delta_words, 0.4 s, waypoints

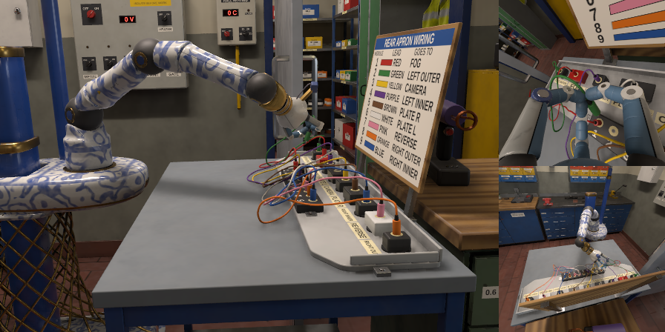R 169 197 1322, 56 50 66, 2 79 -61, 3, tips 0 -3 132, 12 8 132, -10 6 131. Base. Camera 1203, -1 22 97, 100 3 0

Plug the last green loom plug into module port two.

R left 11 down 52 near 16 tipaway 3 cw 1 tipright 2 close 3t500502499i497498498m501500499 B500500500
